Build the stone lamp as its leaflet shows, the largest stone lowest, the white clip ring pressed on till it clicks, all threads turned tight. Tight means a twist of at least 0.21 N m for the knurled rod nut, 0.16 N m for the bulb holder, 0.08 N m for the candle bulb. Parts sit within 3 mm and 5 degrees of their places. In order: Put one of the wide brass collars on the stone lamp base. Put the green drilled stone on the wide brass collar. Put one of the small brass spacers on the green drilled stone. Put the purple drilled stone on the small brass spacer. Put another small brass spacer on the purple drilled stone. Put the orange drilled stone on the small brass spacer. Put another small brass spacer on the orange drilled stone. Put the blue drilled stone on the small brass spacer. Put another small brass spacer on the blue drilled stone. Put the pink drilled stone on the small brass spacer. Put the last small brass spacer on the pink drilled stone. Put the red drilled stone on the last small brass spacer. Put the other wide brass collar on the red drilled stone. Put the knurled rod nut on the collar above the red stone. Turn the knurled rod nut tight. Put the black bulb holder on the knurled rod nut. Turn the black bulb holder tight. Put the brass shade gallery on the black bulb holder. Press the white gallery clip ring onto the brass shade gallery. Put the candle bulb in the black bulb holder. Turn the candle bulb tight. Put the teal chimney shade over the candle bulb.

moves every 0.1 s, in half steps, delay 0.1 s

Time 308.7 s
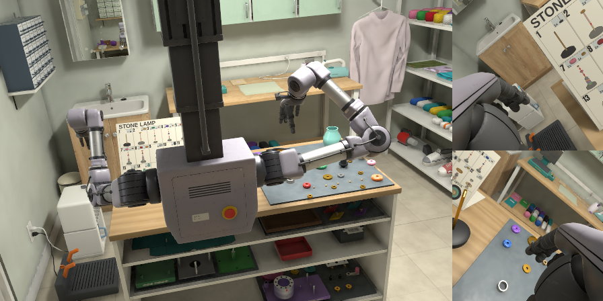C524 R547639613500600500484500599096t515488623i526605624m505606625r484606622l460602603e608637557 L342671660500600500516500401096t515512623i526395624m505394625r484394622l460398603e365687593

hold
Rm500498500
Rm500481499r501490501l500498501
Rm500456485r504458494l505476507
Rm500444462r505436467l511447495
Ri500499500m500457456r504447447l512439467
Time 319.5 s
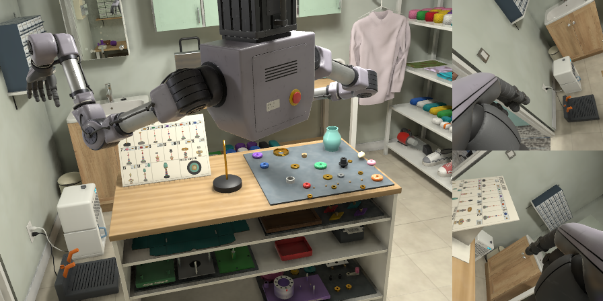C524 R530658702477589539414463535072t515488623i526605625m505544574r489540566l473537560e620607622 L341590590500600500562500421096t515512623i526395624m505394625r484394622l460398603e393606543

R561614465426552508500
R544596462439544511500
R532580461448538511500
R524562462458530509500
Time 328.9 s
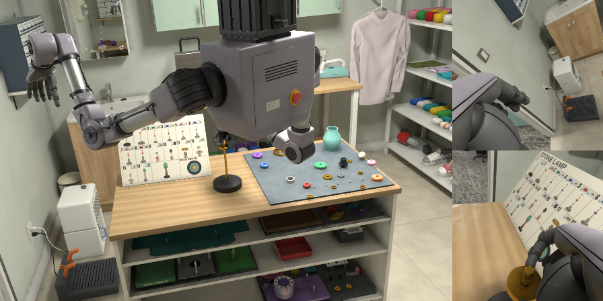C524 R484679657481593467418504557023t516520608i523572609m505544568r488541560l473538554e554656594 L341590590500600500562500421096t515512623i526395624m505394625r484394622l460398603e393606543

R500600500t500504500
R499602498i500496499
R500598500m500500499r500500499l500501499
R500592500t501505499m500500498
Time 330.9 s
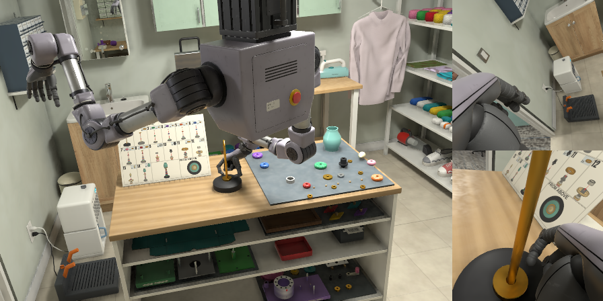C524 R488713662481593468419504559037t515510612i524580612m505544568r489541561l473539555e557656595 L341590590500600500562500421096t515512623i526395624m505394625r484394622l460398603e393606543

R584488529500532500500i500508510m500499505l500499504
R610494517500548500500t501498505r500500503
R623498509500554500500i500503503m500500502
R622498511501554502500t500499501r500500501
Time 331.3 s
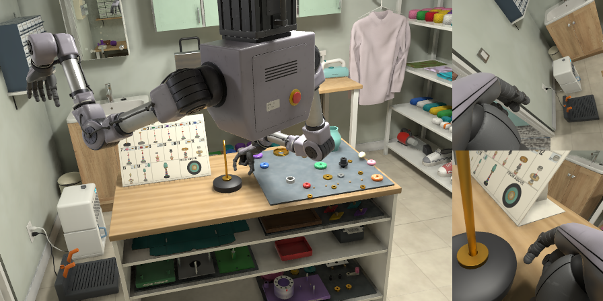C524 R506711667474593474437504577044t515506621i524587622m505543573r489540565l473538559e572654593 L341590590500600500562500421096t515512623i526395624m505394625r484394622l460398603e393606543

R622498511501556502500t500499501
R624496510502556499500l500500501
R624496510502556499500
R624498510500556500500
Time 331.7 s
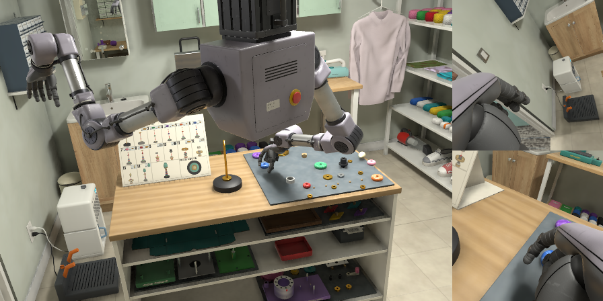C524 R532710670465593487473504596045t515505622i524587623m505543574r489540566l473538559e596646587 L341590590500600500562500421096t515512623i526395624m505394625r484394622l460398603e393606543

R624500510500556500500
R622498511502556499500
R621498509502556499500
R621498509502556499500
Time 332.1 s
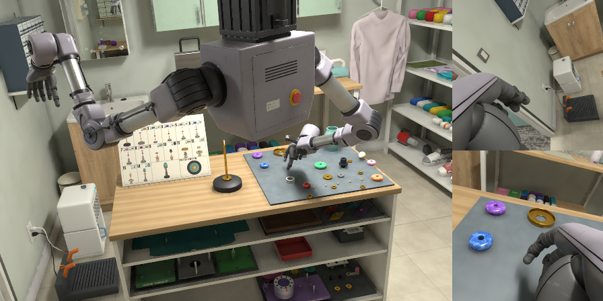C524 R558709673463593501513504599045t515505622i524587623m505543574r489540566l473538560e612634584 L341590590500600500562500421096t515512623i526395624m505394625r484394622l460398603e393606543

R625498512502556499500
R620498512502556499500
R607498512500550500500
R593498510500544500500
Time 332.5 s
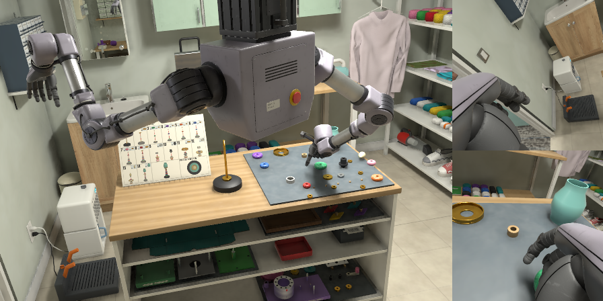C524 R584709676467593516551503586045t515505622i524587623m505543574r489540566l473538560e623621587 L341590590500600500562500421096t515512623i526395624m505394625r484394622l460398603e393606543

R570498507500534500500
R548498504502524499500
R525498502
hold
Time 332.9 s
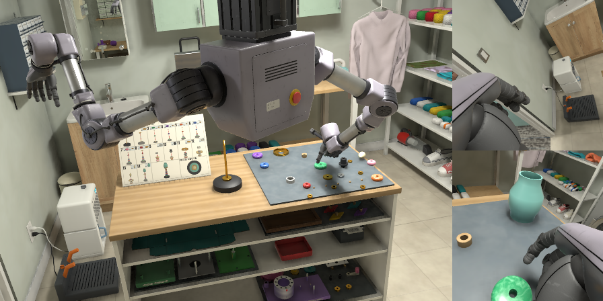C524 R598708677471593524569503573045t515505622i524587623m505543574r489540566l473538560e627615591 L341590590500600500562500421096t515512623i526395624m505394625r484394622l460398603e393606543

hold
hold
hold
R494520507498502501500
R490540511
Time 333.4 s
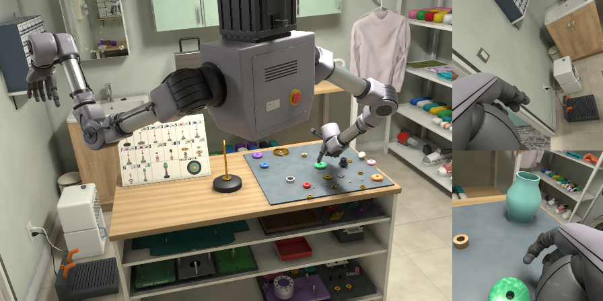C524 R598710678471593524569503572045t515505622i524587623m505543574r489540566l473538560e626617590 L341590590500600500562500421096t515512623i526395624m505394625r484394622l460398603e393606543

R486548509
R494544505t500502498i500498498
R497532504t500505493i500495493
R500520500
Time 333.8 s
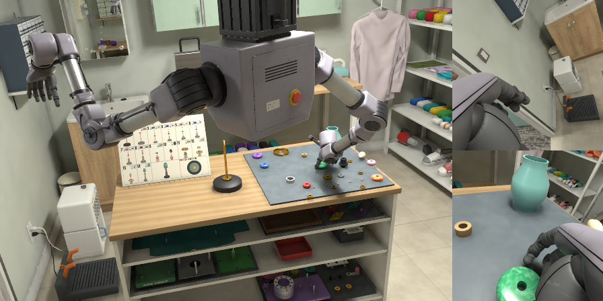C524 R596718679471593523569504572043t515507621i524586622m505543574r489540566l473538560e619627588 L341590590500600500562500421096t515512623i526395624m505394625r484394622l460398603e393606543

R502512499t500504493i500496493
R500508500t500501499i500496493
Rt500502501i500498501l500500499
Rt500505502i499495503m500500498r500500498l500500498
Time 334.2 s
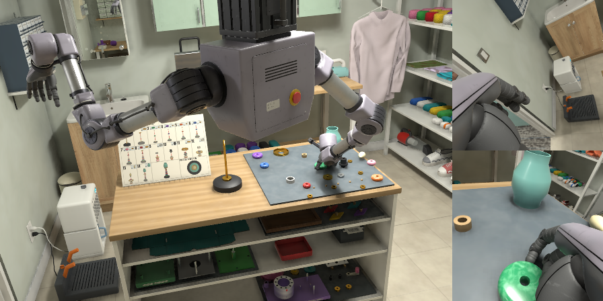C524 R596720680471593523569504572037t515510614i524581612m505543574r489540566l473538560e616630587 L341590590500600500562500421096t515512623i526395624m505394625r484394622l460398603e393606543

Rt500509501i499493503m500500497r500500497l500500497
Ri499492500m500500497
Rt501509499i500492498m500500497r500500497l500500498
Rm500500497r500500497l500500498
R500500500m500500497l500500498
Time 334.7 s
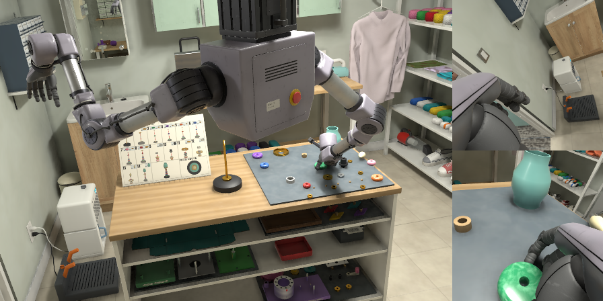C524 R596720680471593523569504572036t515511616i524580616m505543570r489540563l473538557e616629587 L341590590500600500562500421096t515512623i526395624m505394625r484394622l460398603e393606543

R500480500m500500497r500500497l500500498
R496458500500498500500
R476444496500488500500m500500497r500501497l500501498
R449442491500476500500
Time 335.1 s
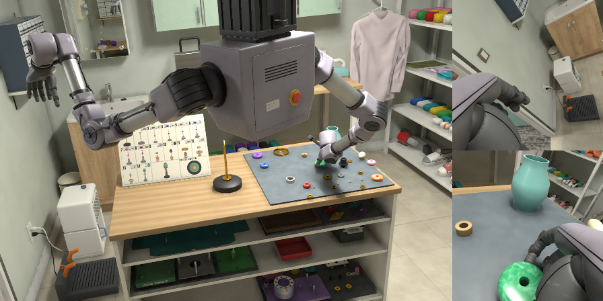C524 R596716679471593523569504572036t515511615i524580616m505543567r489540559l473538554e620625588 L341590590500600500562500421096t515512623i526395624m505394625r484394622l460398603e393606543

R418444485500462500500
R398446484498454501500m500501498r500501499l500501498
R388446482498450501500
R385444481500446500500
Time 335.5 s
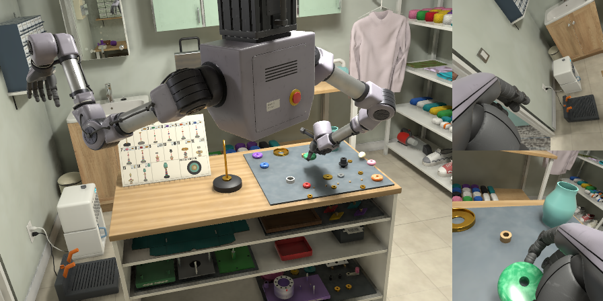C524 R580704676466593515549504587036t515511615i524580616m505544564r488541557l473539553e625617590 L341590590500600500562500421096t515512623i526395624m505394625r484394622l460398603e393606543

R383444482501446502500
R383444482499446503500
R381442483498446501500
R385444481498448501500
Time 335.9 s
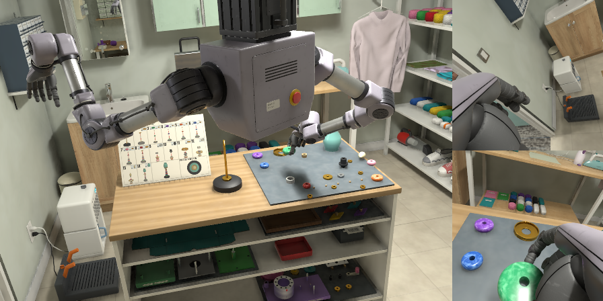C524 R555692671463593501512504599036t515511615i524580616m505544563r488542556l472540551e625618593 L341590590500600500562500421096t515512623i526395624m505394625r484394622l460398603e393606543

R382444480498448501500
R383446482498448501500
R379444482499446503500
R381442481499446503500
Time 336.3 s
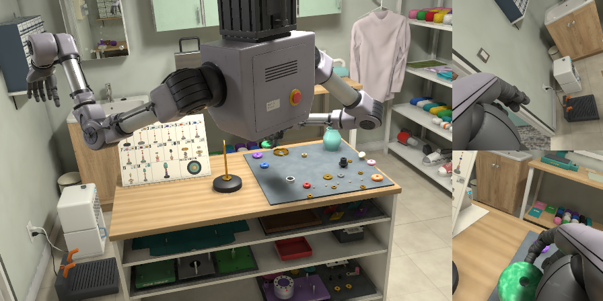C524 R530680667465593486474505596036t515511615i524580616m505544563r488542556l472540551e615630595 L341590590500600500562500421096t515512623i526395624m505394625r484394622l460398603e393606543

R383444482500446500500
R383444482500446500500
R383446482498448501500
R388448482498450501500
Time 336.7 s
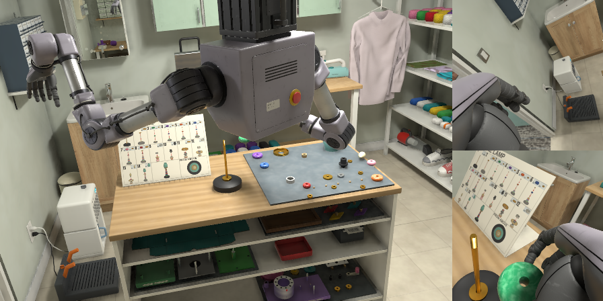C524 R505669662473593474439504579036t515511615i524580616m505544563r488542556l472540551e588648599 L341590590500600500562500421096t515512623i526395624m505394625r484394622l460398603e393606543

R418464485497460499500
R448484489499472498500
R468508488500486500500
R477520489
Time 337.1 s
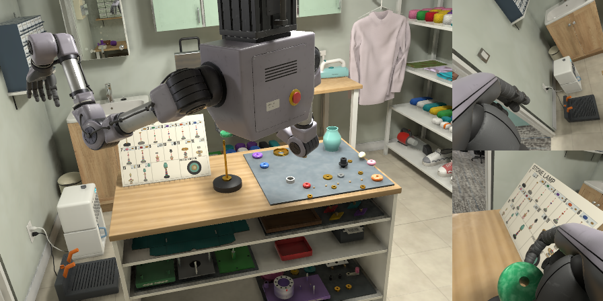C524 R487661658482593467418505557036t515511615i524580616m505544563r488542556l472540551e558654603 L341590590500600500562500421096t515512623i526395624m505394625r484394622l460398603e393606543

R488518493
hold
hold
hold
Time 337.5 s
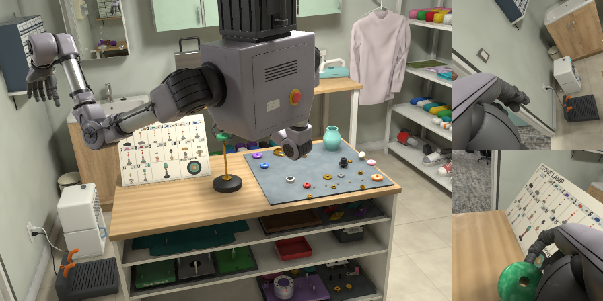C524 R484664657482592466417504555036t515511615i524580616m505544563r488542556l472540551e553655600 L341590590500600500562500421096t515512623i526395624m505394625r484394622l460398603e393606543

R500502500
R501506502
R501510502
R500510500
R500510500
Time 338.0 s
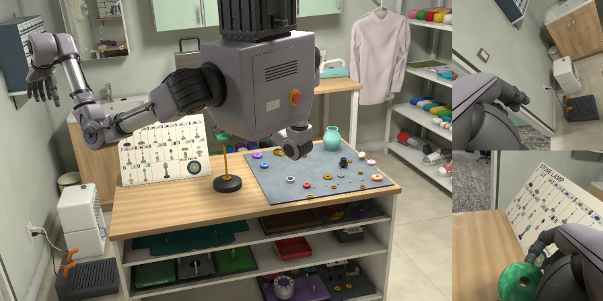C524 R484665657482592466417504556036t515511615i524580616m505544563r488542556l472540551e553655600 L341590590500600500562500421096t515512623i526395624m505394625r484394622l460398603e393606543

R500508500
hold
hold
hold
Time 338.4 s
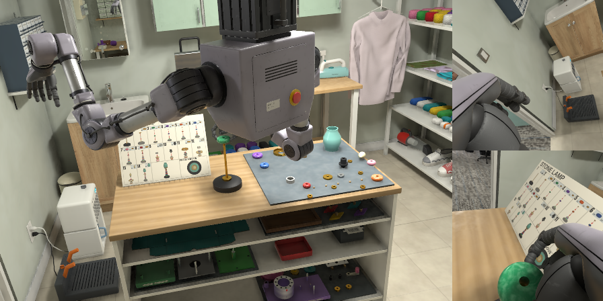C524 R484667657482592466417504556036t515511615i524580616m505544563r488542556l472540551e554655599 L341590590500600500562500421096t515512623i526395624m505394625r484394622l460398603e393606543

R500502500
R500512500
R500536500
R500562500
R500584500503500501500
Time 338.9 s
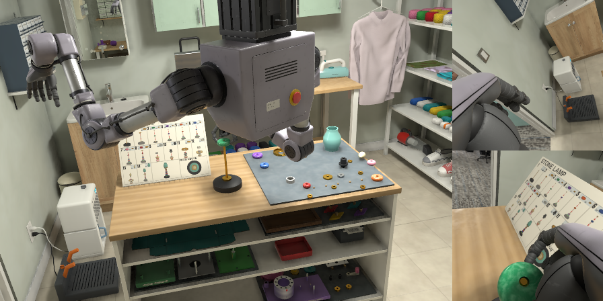C524 R484672657482592466417504555036t515511615i524580616m505544563r488542556l472540551e554655598 L341590590500600500562500421096t515512623i526395624m505394625r484394622l460398603e393606543

R500592500503500501500
R500596500
R500598500
R500594500
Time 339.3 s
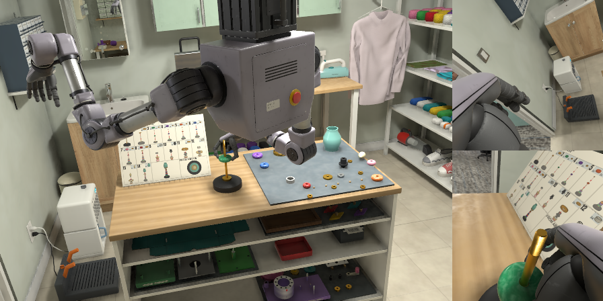C524 R484692657482593467417504555036t515511615i524580616m505544563r488542556l472540551e555656593 L341590590500600500562500421096t515512623i526395624m505394625r484394622l460398603e393606543

R500588500
R500570500
R500546500t501507499i500494499r500501499
R500524500t500502500i500498500r500501500
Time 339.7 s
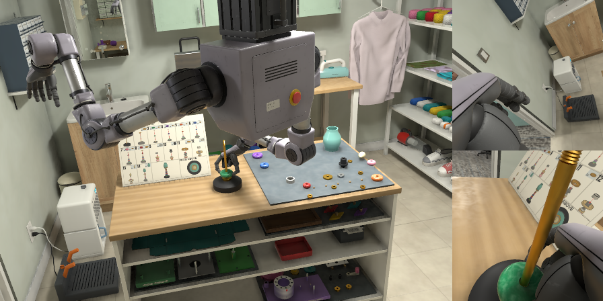C524 R484709657482593467417504555036t515511615i524580616m505544563r488542556l472540551e554656591 L341590590500600500562500421096t515512623i526395624m505394625r484394622l460398603e393606543

R500510500t500500501i500500501r500499500
Rt500499501i500501501r500499501
Rt500499502i500501502
Rt500499503i500501503
Rt500498505i500502505
R502498504
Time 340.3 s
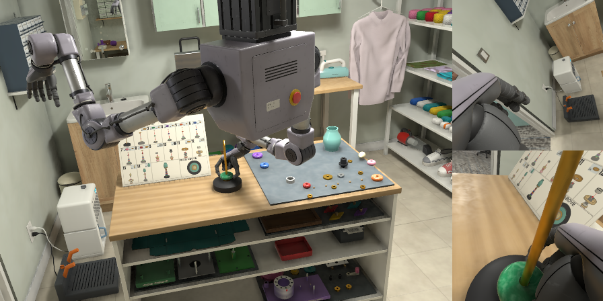C524 R484711657482593467417504556040t515509617i524582618m505544563r488542557l472540551e554656591 L341590590500600500562500421096t515512623i526395624m505394625r484394622l460398603e393606543

R509492520t500499502i500502502m500499504r500499503l500499503
R521484536t501501497i500500497m500499511r500498509l501498508
R537482536500510500500t501506491i500496492
R551486520500522500500t501508487i500493488
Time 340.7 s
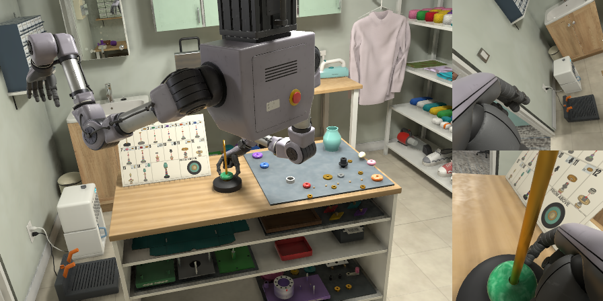C524 R486710661482593467417504555041t515508621i524584621m505543567r489541560l473538554e556656595 L341590590500600500562500421096t515512623i526395624m505394625r484394622l460398603e393606543

R570496485500538500500t500510490i499491491
R584502454500554500500t500510495i499491495
R591506435500562500500t500503500i500500499
R591504435500562500500t500504499i499496499m500500499r500500499l500500499
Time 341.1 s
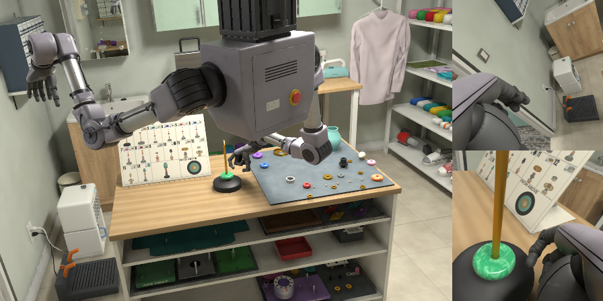C524 R500708659474593473435504576025t515519608i523574610m505543574r489540566l473537559e571655585 L341590590500600500562500421096t515512623i526395624m505394625r484394622l460398603e393606543

R592504437500562500500t500502500i500498500m500500501r500500501l500500501
R596506435500564500500t500504499i500495500m500500501
R591506435500564500500t500499500i500499500m500500501r500500501l500500501
R591504435500564500500t500502499i500497499m500500498r500500499l500500499
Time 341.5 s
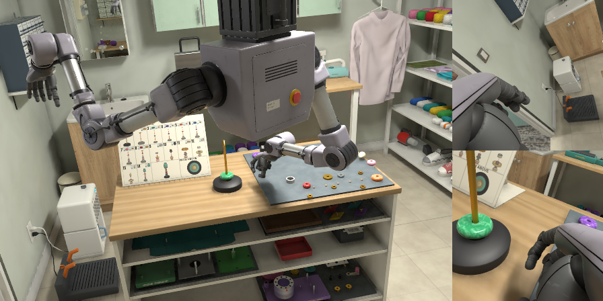C524 R520709646465593487475504597020t516523608i523571609m505543575r489540566l473537560e584649560 L341590590500600500562500421096t515512623i526395624m505394625r484394622l460398603e393606542

R591504435500564500500t500500501i500498500m500500499r500500499l500500499
R592506433500564500500t500499500i500499500
R590506433500564500500t500502500i500497500m500500499r500500499l500500499
R591506435500564500500t500500499i500500501m500500501r500500501l500500501
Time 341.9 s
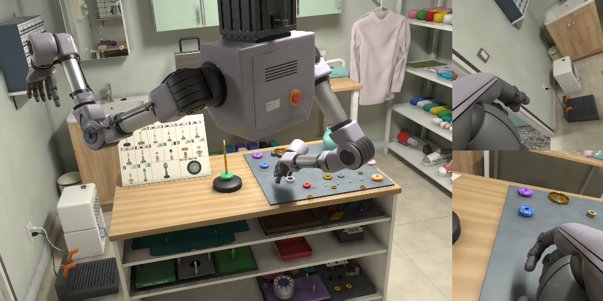C524 R539709633462593504522505598018t516523608i523568609m505543574r489540566l473537559e590638540 L341590590500600500562500421096t515512623i526395624m505394625r484394622l460398603e393606542

R589506436499564498500t500502500i500498500m500501500r500501500l500501500
R591508435499564498500i500501500m500500501r500500501l500500501
R583506441502558499500i500501500
R573504448502552499500
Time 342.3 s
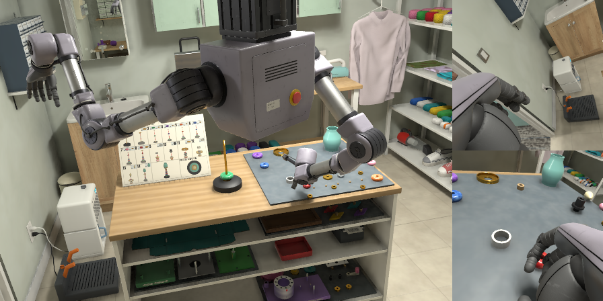C524 R559710620468593520563505577016t516524608i523567609m505544574r489540566l473538559e594627529 L341590590500600500562500421096t515512623i526395624m505394625r484394622l460398603e393606543

R557504458499542498500
R538502473499528498500
R520502486
R506502495500504500500
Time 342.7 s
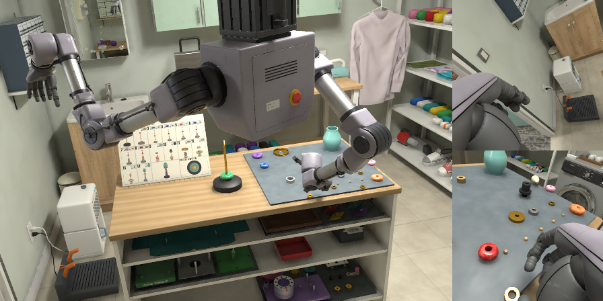C524 R572711612476593529584505554016t516525608i523568610m505543574r489540566l473538560e594622525 L341590590500600500562500421096t515512623i526395624m505394625r484394622l460398603e393606543

R500500500
hold
R499504503
R490520511
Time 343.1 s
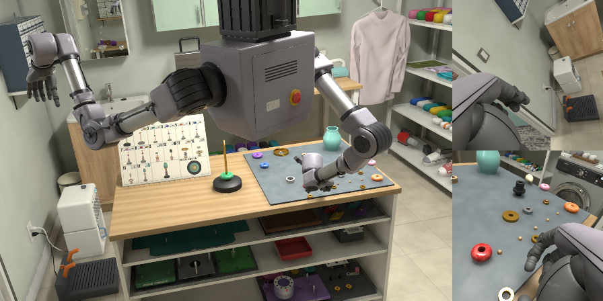C524 R572711611477593529585505553016t516525608i523568610m505543574r489540566l473538560e594621524 L341590590500600500562500421096t515512623i526395624m505394625r484394622l460398603e393606543

R483538521498502501500
R483546521
R491544513t500501500i500498500
R495530504t500504500i500495500
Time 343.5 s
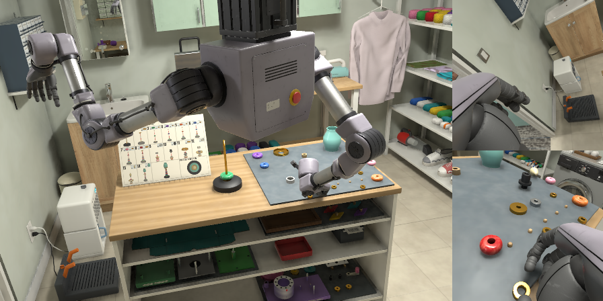C524 R570719615476593529585505552016t516525608i523568610m505543574r489540566l473538560e592628528 L341590590500600500562500421096t515512623i526395624m505394625r484394622l460398603e393606543

R498516501
R500504500t500504500i500495500
Ri500495500
Ri500495500
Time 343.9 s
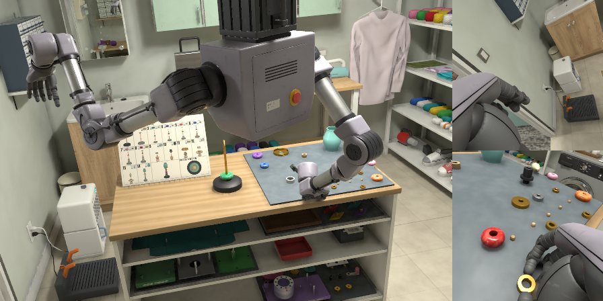C524 R569722615477593529585505552010t516529608i522563610m505543574r489540566l473538560e591630530 L341590590500600500562500421096t515512623i526395624m505394625r484394622l460398603e393606543

Rt500498499i500499499
Rt500501499i500498498m500500497r500500497l500500498
hold
R500496500t501504499i500497499m500500497r500500497l500500497
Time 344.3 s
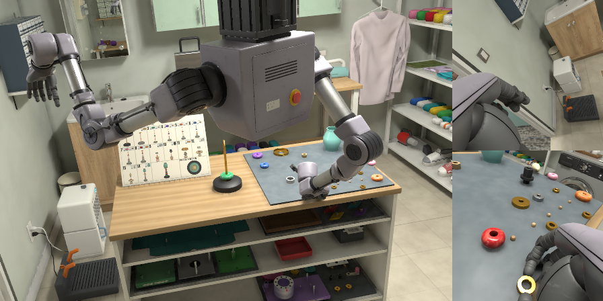C524 R569722615477593529585505552010t515528608i522561609m505543573r489540565l473538559e591630530 L341590590500600500562500421096t515512623i526395624m505394625r484394622l460398603e393606543

R500480500m500500497r500500497
R498460501500498500500m500500497r500500497l500500498
R486450507500490500500i500497499m500500497l500500498
R466446518500478500500t500504499m500500497r500501498
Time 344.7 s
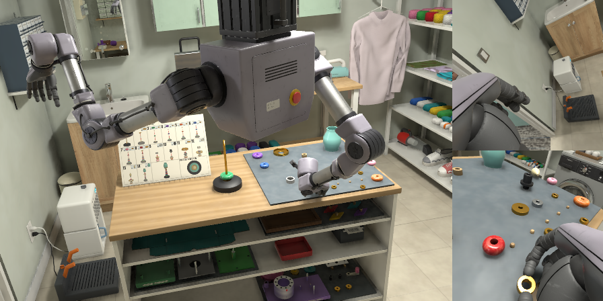C524 R569716615476593528584505553009t516528608i522561609m505544569r489540561l473538556e591628529 L341590590500600500562500421096t515512623i526395624m505394625r484394622l460398603e393606543

R442444532500462500500l500501498
R425444542500448500500
R412444548500442500500
R410444549500440500500
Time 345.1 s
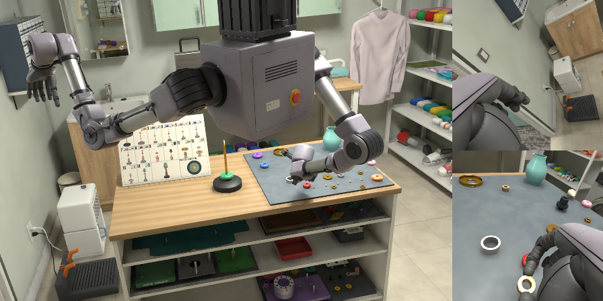C524 R555704622469593519564506577008t515529608i522561609m505544566r488541560l473538554e590627527 L341590590500600500562500421096t515512623i526395624m505394625r484394622l460398603e393606543

R412444548500442500500
R412442548502440499500
R410444549500440500500
R410444549500440500500
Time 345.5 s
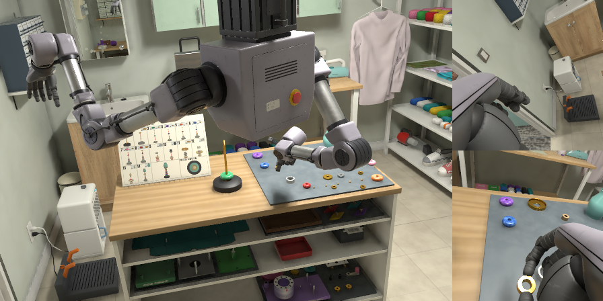C524 R536692632464593505526505596008t515529608i522561609m505544566r488541559l473538554e583635531 L341590590500600500562500421096t515512623i526395624m505394625r484394622l460398603e393606543

R410442549500440500500
R409442547500440500500
R408444550500440500500
R408444550498440501500
